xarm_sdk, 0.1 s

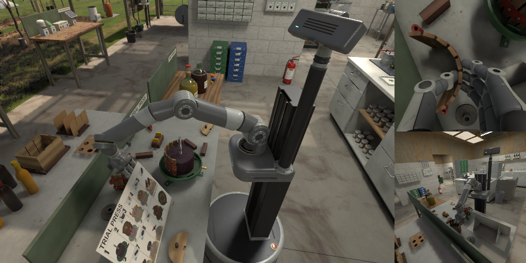R 716 39 880, -16 -26 -95, -84 54 0, 3, tips 0 -14 175, 30 9 177, 0 12 178, -30 9 178. Base. Camera 370 878 1790, -2 -79 -61, -100 2 1
arm.set_servo_cartesian([715.7, 38.6, 879.6, -179.9, -17.8, -122.8])
arm.set_gripper_position(15)
arm.move_thumb(0.0, -14.4, 175.3)
arm.move_index(30.3, 9.5, 177.4)
arm.move_middle(0.0, 11.5, 178.2)
arm.move_ring(-30.3, 8.7, 178.1)
base.move(0.0, 0.0, 0.0)

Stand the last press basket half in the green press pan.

arm.set_servo_cartesian([715.8, 38.7, 895.5, -179.9, -17.8, -122.8])
arm.set_gripper_position(0)
arm.move_thumb(0.0, 10.6, 161.8)
arm.move_index(30.3, -2.2, 171.9)
arm.move_middle(0.0, -3.2, 171.4)
arm.move_ring(-30.3, -4.0, 171.3)
